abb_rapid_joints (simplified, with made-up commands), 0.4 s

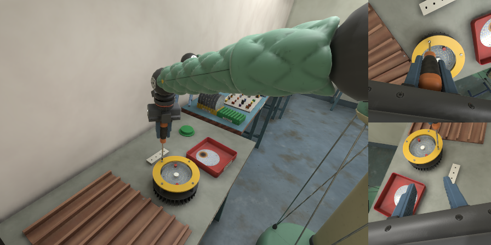R joints 44 46 -44 92 96 -72 -57, 833 -241 264, 7 71 -70, 99 -10 0, 50. L joints 93 13 -116 73 101 -66 -16, 898 -35 228, -1 0 -100, -96 -29 1, 27. Torso joints 883. Base. Camera 841 551 658, -2 -85 -53, -100 -3 9
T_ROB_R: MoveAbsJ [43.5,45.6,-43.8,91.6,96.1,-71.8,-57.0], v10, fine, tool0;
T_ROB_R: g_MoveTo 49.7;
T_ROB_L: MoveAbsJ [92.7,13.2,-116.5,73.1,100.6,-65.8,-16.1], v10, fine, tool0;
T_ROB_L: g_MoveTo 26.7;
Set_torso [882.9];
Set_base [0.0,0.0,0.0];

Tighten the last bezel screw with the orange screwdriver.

T_ROB_R: MoveAbsJ [43.6,45.6,-44.0,91.5,96.2,-71.6,-57.1], v10, fine, tool0;
T_ROB_L: MoveAbsJ [94.3,12.4,-119.5,73.1,103.2,-63.9,33.3], v30, fine, tool0;
T_ROB_L: g_MoveTo 0.5;
Set_torso [885.1];
